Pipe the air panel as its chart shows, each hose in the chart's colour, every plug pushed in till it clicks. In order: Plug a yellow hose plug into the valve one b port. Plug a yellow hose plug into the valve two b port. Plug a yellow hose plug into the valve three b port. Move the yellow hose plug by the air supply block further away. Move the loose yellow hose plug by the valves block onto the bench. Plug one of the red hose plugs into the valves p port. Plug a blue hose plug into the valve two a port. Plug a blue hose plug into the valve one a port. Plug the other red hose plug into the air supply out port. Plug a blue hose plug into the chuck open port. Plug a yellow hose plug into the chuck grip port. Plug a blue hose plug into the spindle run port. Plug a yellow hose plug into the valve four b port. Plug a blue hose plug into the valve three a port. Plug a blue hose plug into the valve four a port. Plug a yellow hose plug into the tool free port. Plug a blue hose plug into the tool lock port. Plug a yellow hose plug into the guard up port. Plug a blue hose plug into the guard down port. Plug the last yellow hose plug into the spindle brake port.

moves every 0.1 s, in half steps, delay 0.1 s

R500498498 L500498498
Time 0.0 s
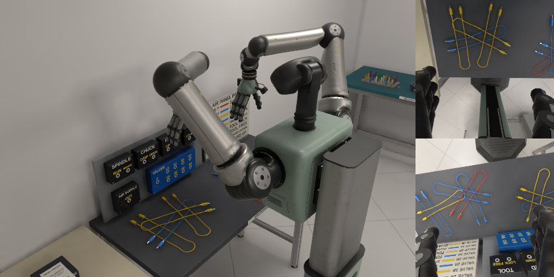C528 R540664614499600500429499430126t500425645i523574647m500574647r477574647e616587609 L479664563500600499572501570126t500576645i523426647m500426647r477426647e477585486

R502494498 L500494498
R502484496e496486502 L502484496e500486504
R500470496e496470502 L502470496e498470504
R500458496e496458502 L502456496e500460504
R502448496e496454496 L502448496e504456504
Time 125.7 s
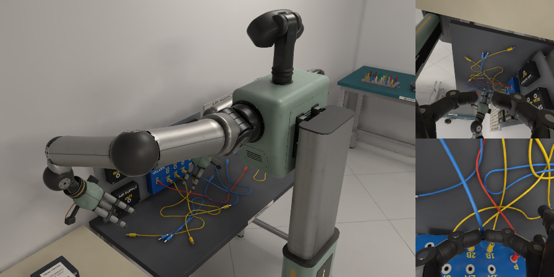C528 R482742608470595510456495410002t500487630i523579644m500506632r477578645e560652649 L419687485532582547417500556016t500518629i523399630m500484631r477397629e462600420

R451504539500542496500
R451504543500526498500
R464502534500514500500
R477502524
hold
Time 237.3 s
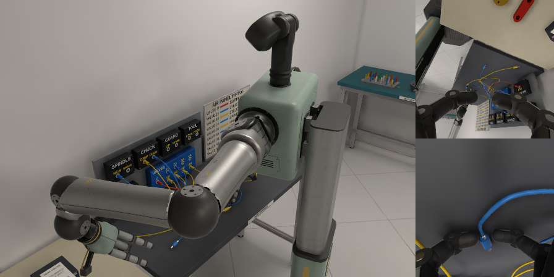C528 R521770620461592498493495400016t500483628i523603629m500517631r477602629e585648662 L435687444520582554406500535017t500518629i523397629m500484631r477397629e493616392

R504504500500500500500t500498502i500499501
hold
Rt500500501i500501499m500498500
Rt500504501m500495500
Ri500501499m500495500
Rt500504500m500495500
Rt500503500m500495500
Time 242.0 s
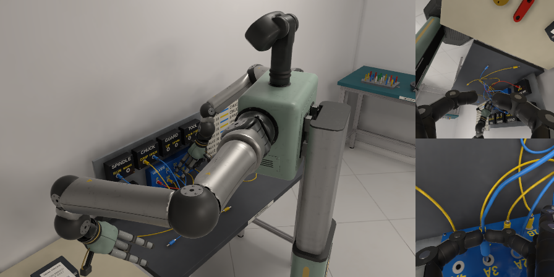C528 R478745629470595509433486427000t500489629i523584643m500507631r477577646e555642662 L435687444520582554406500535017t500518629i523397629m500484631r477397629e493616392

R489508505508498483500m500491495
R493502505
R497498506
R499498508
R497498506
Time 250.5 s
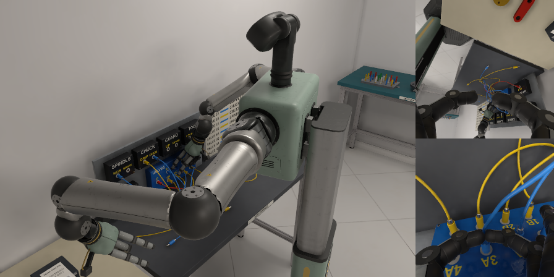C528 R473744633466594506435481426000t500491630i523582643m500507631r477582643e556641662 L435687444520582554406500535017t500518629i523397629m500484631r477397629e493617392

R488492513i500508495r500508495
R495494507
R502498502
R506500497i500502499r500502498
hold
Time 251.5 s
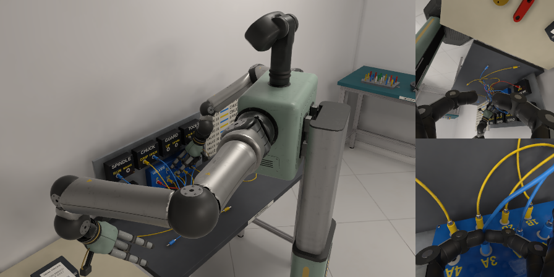C528 R473744632465593507435481427000t500491630i523592637m500507631r477592637e557641662 L435687444520582554406500535017t500518629i523397629m500484631r477397629e493616392

Ri500494504r500494503
Rt500502497i500498501m500496496r500499500
Rt500494498i500508495m500505498r500508495
Rt500488500i500513491m500512500r500511493
Rt500488500i500512491m500513500r500512491
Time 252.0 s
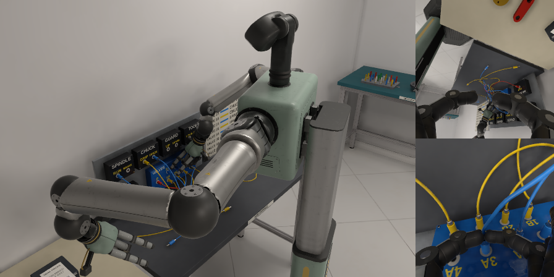C528 R473744632465593507435481427003t500488629i523594637m500509630r477593636e557642662 L435687444520582554406500535017t500518629i523397629m500484631r477397629e493616392

hold
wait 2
Ri500501499
hold
R504496500
R511484493t500501500
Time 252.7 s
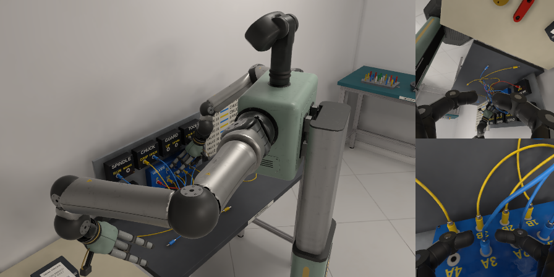C528 R473744632465593507435481427025t500478629i523602630m500520630r477602629e557642662 L435687444520582554406500535017t500518629i523397629m500484631r477397629e493616392

R520468486
R529438477e511466507
R535410472e515454510
R531390479
R527384493500500498500
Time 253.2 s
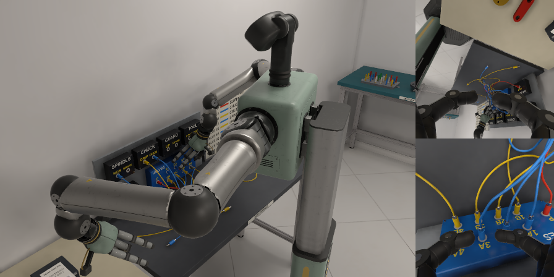C528 R479731628464593507435481427024t500478629i523601630m500520630r477602629e561635664 L435687444520582554406500535017t500518629i523397629m500484631r477397629e493616392

R549412516500496496500
R581452534501494494500
R602492544501494494500
R609520549500492496500
R613534547500492496500
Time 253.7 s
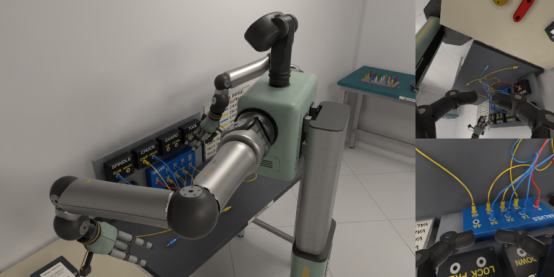C528 R495713632467594507437483424024t500479629i523601630m500520630r477602629e580627666 L435687444520582554406500535017t500518629i523397629m500484631r477397629e493617392

R614536545500492496500
R608536543500492496500
R610538545501490494500
R610538545503492494500
R608536545502492496500e591482448
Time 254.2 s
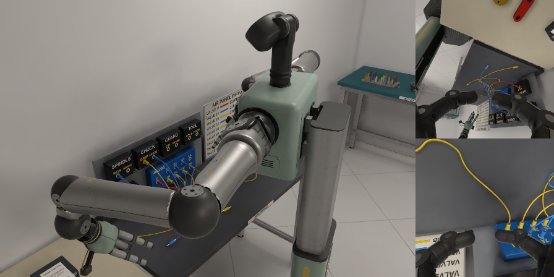C528 R525723645470595505443486419024t500479629i523601630m500520630r477602629e614625657 L435687444520582554406500534017t500518629i523397629m500484631r477397629e493617392

R612536545500492496500e583484445
R612536545500492496500e571484448
R610538543502492496500
R610538545502492496500
R612538545502492496500
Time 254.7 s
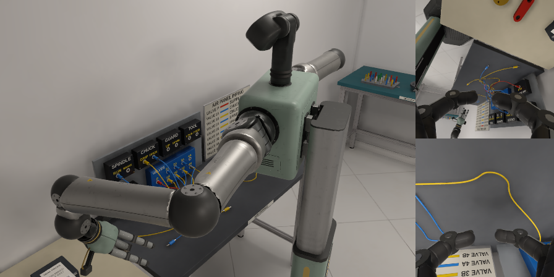C528 R555733657474596504449489415024t500479629i523601630m500520630r477602629e634620644 L435687444520582554406500535017t500518629i523397629m500484631r477397629e493616392

R612538545502492496500
R610538545502492496500e519494478
R610538545502492496500
R606544543502492496500
R600554540502494496500
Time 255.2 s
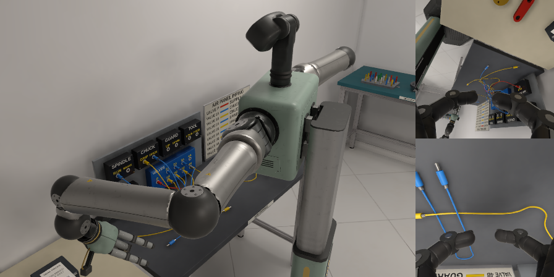C528 R584744669477597504455493411024t500479629i523601630m500520630r477602629e641617637 L435687444520582554406500535017t500518629i523397629m500484631r477397629e493617392

R575564531502496496500
R550568520500496498500e477536527
R523554509e479532524
R508536503502500498500e477516524
R502518498e484504516
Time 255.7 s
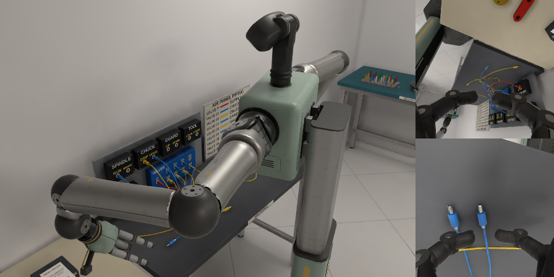C528 R602760676479598503459494409024t500479629i523601630m500520630r477602629e636622642 L435687444520582554406500535017t500518629i523397629m500484631r477397629e493617392

Re493498507
hold
hold
hold
hold
hold
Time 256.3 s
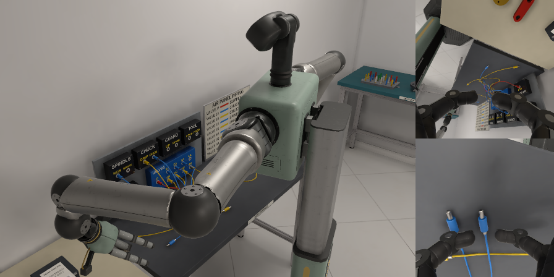C528 R602763676480598504459495409024t500479629i523601630m500520630r477602629e633623644 L435687444520582554406500535017t500518629i523397629m500484631r477397629e493617392

R500500498
hold
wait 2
R498506502500496502500
R494514503500494502500e478506520
R494522503500494502500e464508530
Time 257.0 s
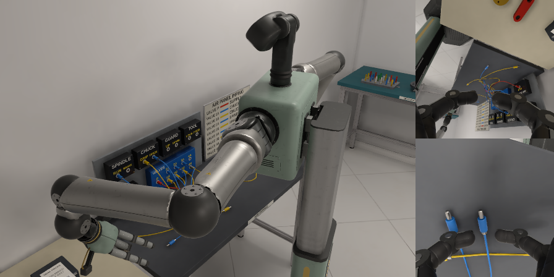C528 R602763676479598504460495408024t500479629i523601630m500520630r477602629e633623645 L435687444520582554406500535017t500518629i523397629m500484631r477397629e493617392

R496528502498496500500e456510533
R498526500e461512528
R500520500e469510521
hold
R502502498
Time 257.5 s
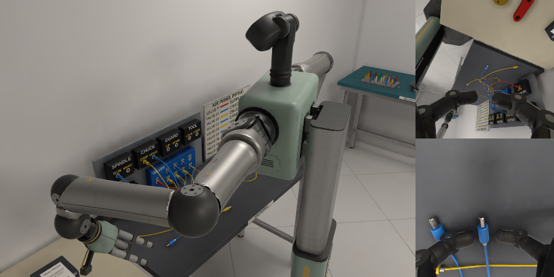C528 R600770677479598502463494407024t500479629i523601630m500520630r477602629e623626652 L435687444520582554406500535017t500518629i523397629m500484631r477397629e493617392

hold
hold
hold
Rt500501500m500499500
Rt500504500m500495500
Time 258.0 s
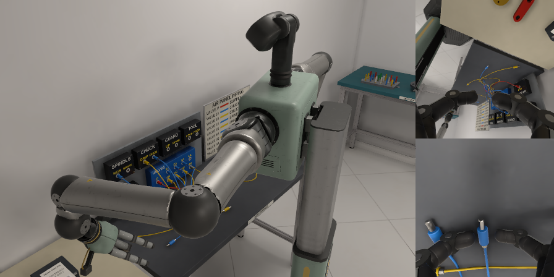C528 R601770677479598502463494407024t500479629i523601630m500520630r477602629e622626653 L435687444520582554406500535017t500518629i523397629m500484631r477397629e493617392

hold
Rt500504500m500495500
Rm500495500
Rt500503500m500495500
Rt500503500m500495500
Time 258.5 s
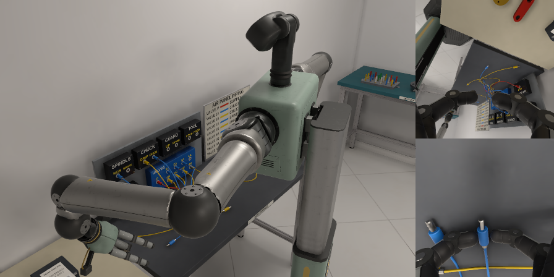C528 R601770677479598502463494407014t500483629i523601630m500514630r477602629e622626653 L435687444520582554406500535017t500518629i523397629m500484631r477397629e493617392

Rt500503500m500495500
Rt500500499m500498499
Rt500503497i500499501m500493495r500496503
Rt500507496i500496504m500488492r500494505
Rt500508496i500493506m500487492r500494505
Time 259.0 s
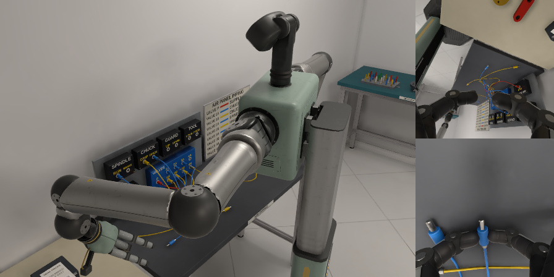C528 R601770677479598502463494407009t500484628i523601631m500510630r477602630e622626653 L435687444520582554406500535017t500518629i523397629m500484631r477397629e493617392

Rt500509496i500493506m500487493r500494505
R502490498i500493505r500494505
R500478496502506500500i500493505r500493504
R495476487502522500500i500494504m500486492r500493504e518478488 Le500502500
R488478481500538500500i500494504r500493504e507478493
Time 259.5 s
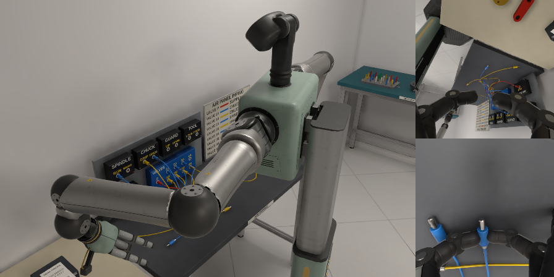C528 R600768677479598503461494408007t500486628i523592638m500510630r477592638e625625651 L435687444520582554406500535017t500518629i523397629m500484631r477397629e493617392

R485486474500546500500i500495503r500493504e498480498
R483494474500548500500e494488503
R483500472500550500500i500497501r500493503e485494508
R483500474500552502500i500497501r500494503e487496509
R483500474500550502500i500497502e485498508
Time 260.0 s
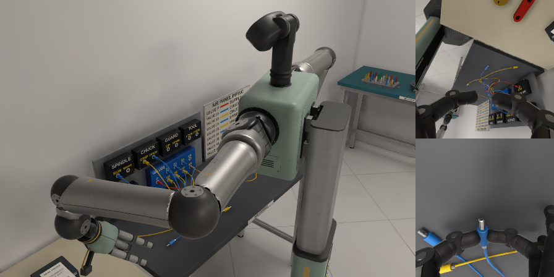C528 R596765671482598512427495432006t500486628i523585642m500509630r477582643e624620651 L435687444520582554406500535017t500518629i523397629m500484631r477397629e493617392

R485498474500550500500i500495502e489500507
R485500472500550500500e491504505
R483500472500550500500
R485500472500550498500
R483498474500552500500
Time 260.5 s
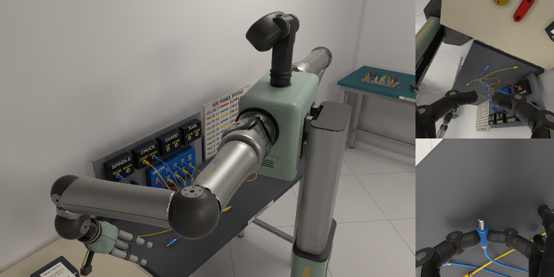C528 R592765663489598519404495473006t500486628i523579645m500509630r477577645e621621653 L435687444520582554406500535017t500518629i523397629m500484631r477397629e493617392

R485500474500550500500
R485500474500550500500
R485500474500550500500
R487502474500550500500
R487510476498542500500
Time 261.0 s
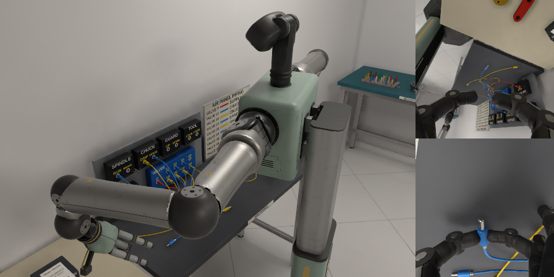C528 R587765656500598522403495525006t500486628i523578645m500509630r477577645e617625656 L435687444520582554406500535017t500518629i523397629m500484631r477397629e493617392

R490518483498534498500
R495520489500520498500
R500518496500508500500
hold
hold
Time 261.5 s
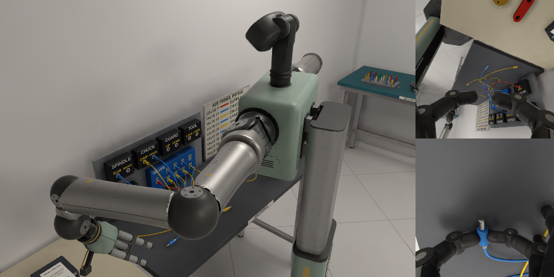C528 R585768652504598522411494545006t500486628i523582643m500509630r477577645e613629657 L435687444520582554406500535017t500518629i523397629m500484631r477397629e493617392

hold
hold
R500506502
R500504502
hold
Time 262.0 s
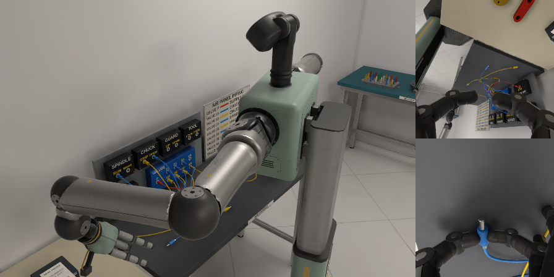C528 R585768652503598522411493545006t500486628i523582643m500509630r477577645e613629657 L435687444520582554406500535017t500518629i523397629m500484631r477397629e493617392

R502504502
hold
hold
R502500500500500500500
hold
hold
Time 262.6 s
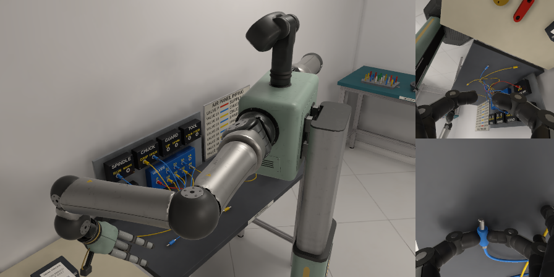C528 R585768652503598522411492545006t500486628i523581643m500509630r477577645e614628657 L435687444520582554406500535017t500518629i523397629m500484631r477397629e493617392

hold
hold
R502500500500500500500
hold
hold
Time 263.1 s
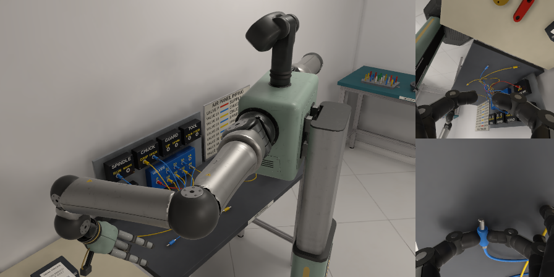C528 R585768652502598522411492545006t500486628i523580644m500509630r477577645e614628657 L435687444520582554406500535017t500518629i523397629m500484631r477397629e493617392

hold
R502500500500500500500
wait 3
Ri500498501m500488493
Rt500504498i500499501m500494497
Rt500499500i500501500m500499500
Ri500499500m500501500
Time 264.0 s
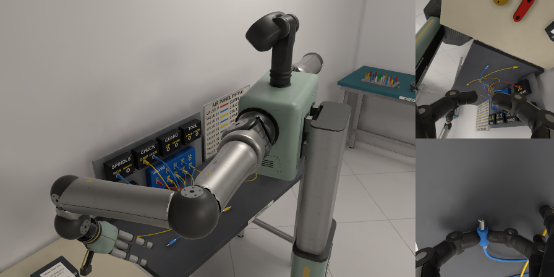C528 R585768652502598522411492545007t500486628i523580644m500510630r477577645e614628657 L435687444520582554406500535017t500518629i523397629m500484631r477397629e493617392

Rt500499500i500499500
hold
Rt500498499m500501499
Rt500494500i500503499m500506499r500505498
Rt500492501i500511494m500510500r500513493
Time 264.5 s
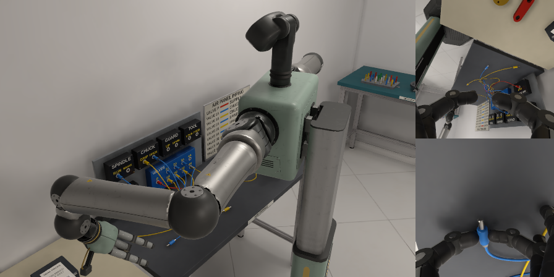C528 R585768652502598522411492545011t500483628i523581643m500512630r477577645e614628657 L435687444520582554406500535017t500518629i523397629m500484631r477397629e493617392

Rt500495501i500519488m500507501r500514492
Rt500499500i500517489r500513491
Rt500501500r500512492
Ri500504496r500509494
R502492500498498496500i500502498r500507495
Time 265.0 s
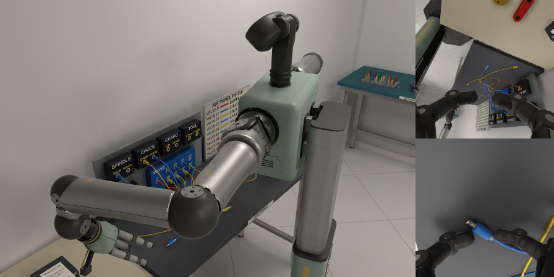C528 R585768652502598522411492545024t500478628i523601631m500520631r477596635e614628657 L435687444520582554406500535017t500518629i523397629m500484631r477397629e493617392

R502480500499498494500i500504497
R500470502i500503498
R502468500i500502498r500502498
R502476500
Ri500502498
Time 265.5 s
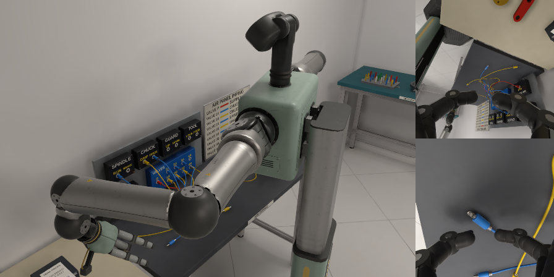C528 R585763653505598521411495545024t500479629i523602630m500520631r477601631e617625656 L435687444520582554406500535017t500518629i523397629m500484631r477397629e493617392

R502498500
hold
Ri500502498m500499500r500502498
R502486500500498500500t500504500m500496500
R502466500500494500500t500502499i500501499m500496498r500501499
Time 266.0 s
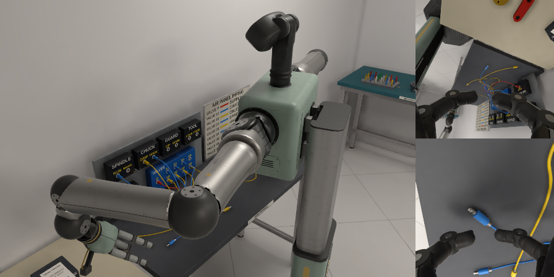C528 R585761653505598521411495545024t500479629i523601631m500520631r477601631e618624655 L435687444520582554406500535017t500518629i523397629m500484631r477397629e493617392

R502458500502476500500t500499500i500502498m500499500r500502498
R502462500502452498500t500502500m500499500
R502472502504438498500t500502499i500502498m500495498r500501499
R502482502504432500500t500500501m500500501r500502498e527472479
R502490502504432502500t500501500i500503497m500500501
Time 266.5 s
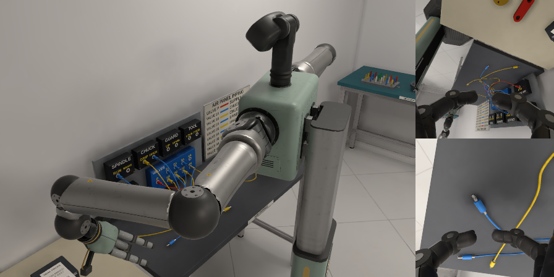C528 R585752653499597523401495515017t500481629i523600632m500515630r477600632e625616650 L435687444520582554406500535017t500518629i523397629m500484631r477397629e493617392

R502494502504430502500i500504496m500502501r500504496
R504498502504430500500
R502498504504432502500t500501500i500503498
R504498504504430502500
R504498502504432502500i500503497e505490495
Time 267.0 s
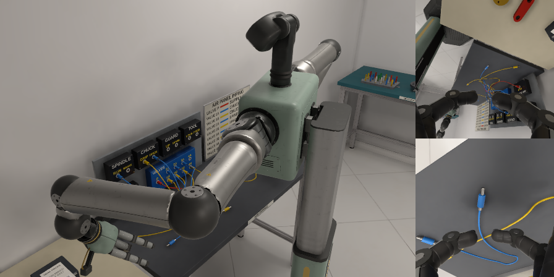C528 R585751654483596520413495452017t500482629i523600632m500516631r477600632e628611648 L435687444520582554406500535017t500518629i523397629m500484631r477397629e493617392

R502500502502432504500
R502500502502432504500
R504498504502432504500
R502498504502432504500
R502498502502432502500
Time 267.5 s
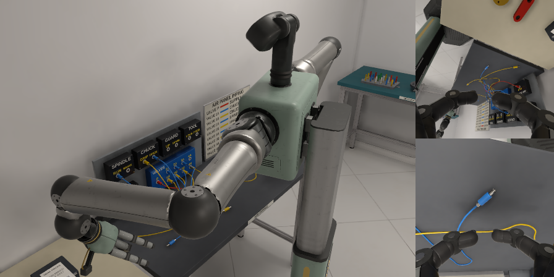C528 R585751654471596507460494409016t500482629i523603629m500516631r477600632e628609647 L435687444520582554406500535017t500518629i523397629m500484631r477397629e493617392

R502500502500430502500e493502505
R504500502500430504500
R502498504500432504500
R504498504500432504500
R502498504500430504500
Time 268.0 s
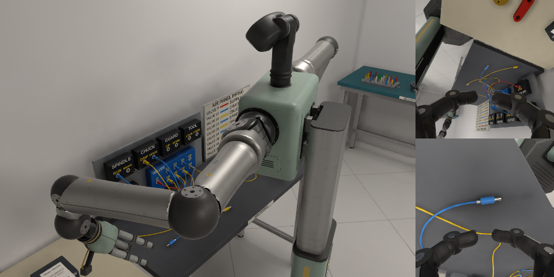C528 R585751655470595487524494403016t500482629i523603629m500516631r477600632e625609649 L435687444520582554406500535017t500518629i523397629m500484631r477397629e493617392

R502500502498432502500
R502500502498432502500
R502498504498432502500
R502498504498432502500
R504502502498432502500
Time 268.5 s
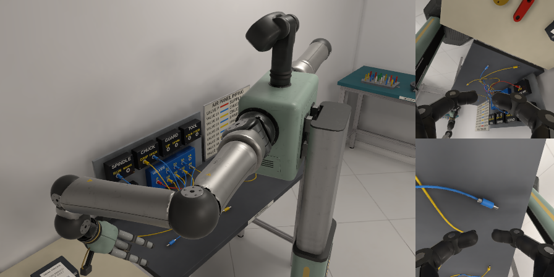C528 R585750656482594469578494438016t500482629i523603629m500516631r477600632e619612654 L435687444520582554406500535017t500518629i523397629m500484631r477397629e493617392

R504504502496430502500
R502508502496430500500
R502514504498432500500
R502530504498440500500
R502544502498452500500
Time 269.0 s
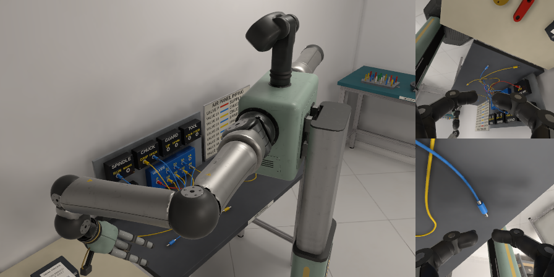C528 R586752656504592462600494497016t500482629i523603629m500516631r477600632e613621658 L435687444520582554406500535017t500518629i523397629m500484631r477397629e493617392

R502546500498470500500
R502538500
R502522498
R500508498
R502500500
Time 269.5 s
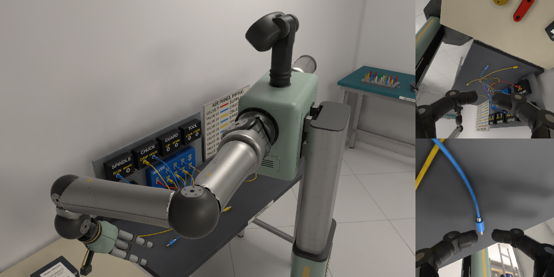C528 R586762657514592462598494521016t500482629i523603629m500516631r477600632e608632660 L435687444520582554406500535017t500518629i523397629m500484631r477397629e493617392

hold
hold
R502500500500498500500
R500504500
R494520497
R492534497
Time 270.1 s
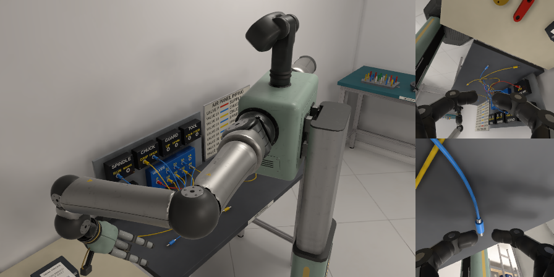C528 R586763657514592463597494522016t500482629i523603629m500516631r477600632e607632660 L435687444520582554406500535017t500518629i523397629m500484631r477397629e493617392

R494536497
R498528498502500500500
R502514498
hold
hold
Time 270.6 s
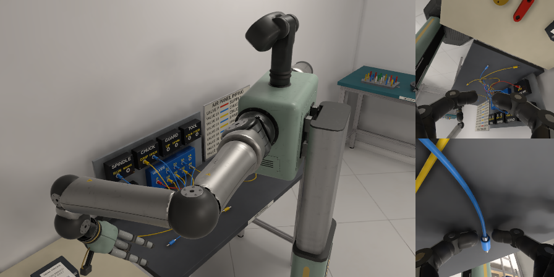C528 R585770657514592463597494522016t500483628i523603629m500516631r477600632e605639660 L435687444520582554406500535017t500518629i523397629m500484631r477397629e493617392

hold
Rt500501501m500498500r500503497
Rt500504501m500495500
hold
Rm500495500
Rt500503501m500495500
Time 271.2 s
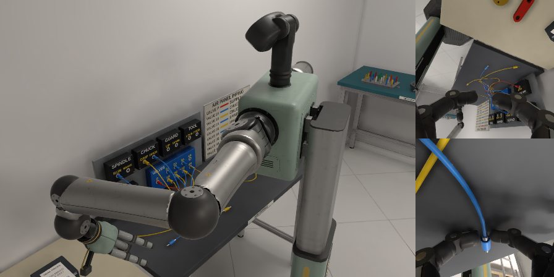C528 R584770656514592464597494522010t500485628i523603629m500513631r477599632e605638660 L435687444520582554406500535017t500518629i523397629m500484631r477397629e493617392

Rt500503501m500495500
Rt500503501m500495500
Rt500500499i500499501m500497498r500503497
Rt500504498i500495504m500492495r500501499
Rt500503499i500494505m500494497r500499500
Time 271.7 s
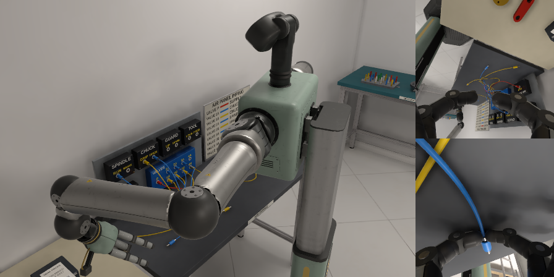C528 R585770656514592464597494522002t500488628i523603629m500507631r477599633e605638660 L435687444520582554406500535017t500518629i523397629m500484631r477397629e493617392

R502498500t500503499i500494505m500494497
R500486500t500504498i500494505m500493496r500500499
R498468498500502500500i500494505m500492496r500501499
R496444498500504500500t500505498i500494505m500491495r500501499
R489426495500512500500i500493505r500499500
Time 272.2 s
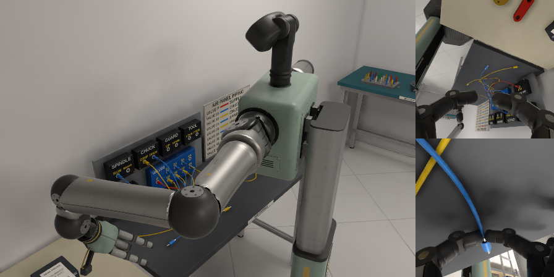C528 R584766656514592464598493521002t500488629i523596635m500507631r477593637e607633660 L435687444520582554406500535017t500518629i523397629m500484631r477397629e493617392

R465414486500530498500i500493504m500492496r500499501
R444416479500548498500i500493504m500491495r500499500
R432432476500558498500t500506496i500493504m500490493
R428450476500560498500t500508495i500493504m500488492r500499500e521476490
R426462475500562496500i500493504m500487491r500494503e515488492
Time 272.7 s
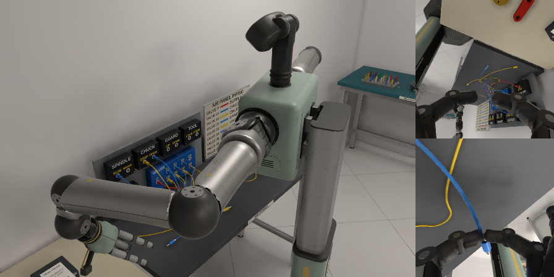C528 R573747653503592462599492489001t500488629i523586641m500507631r477589640e612621658 L435687444520582554406500535017t500518629i523397629m500484631r477397629e493617392

R424466475500564496500t500509494i500494503m500485490r500493504
R428466476500562496500t500510494r500493504
R426466475500562498500m500484489r500494503
R427466473500564498500
R427466473498564496500
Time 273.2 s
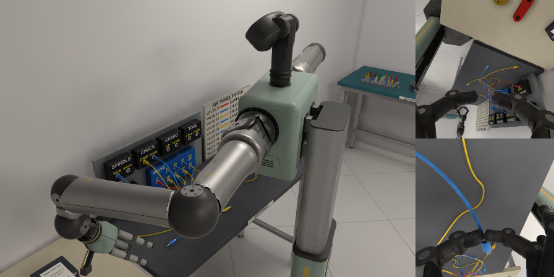C528 R552737646485593467576489436001t500488629i523579645m500507631r477581644e615617656 L435687444520582554406500535017t500518629i523397629m500484631r477397629e493617392

R426466475498562496500
R426466475498562498500t500507496i500501499m500489493
R426466477498562498500t500504498i500504498m500493496r500504498
R426466475498562498500t500503499i500508496m500495497r500508496
R428466476498562498500i500510495r500510494
